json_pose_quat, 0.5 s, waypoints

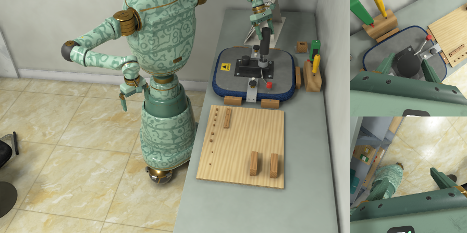R 358 -407 202, -1 0 -100, 0 -100 0, 110. L 444 366 280, 49 -3 -87, -7 -100 0, 72. Base. Camera 1639 -1099 1367, -61 43 -66, 62 78 -6
{"right": {"position": [0.358, -0.407, 0.202], "rotation": [0.000, -1.000, -0.001, 0.004], "gripper": 0.110}, "left": {"position": [0.444, 0.366, 0.280], "rotation": [0.006, 0.967, -0.032, 0.252], "gripper": 0.072}, "base": [0.000, 0.000, 0.000]}

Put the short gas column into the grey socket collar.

{"left": {"position": [0.427, 0.360, 0.365], "rotation": [0.006, 0.968, -0.032, 0.249]}}
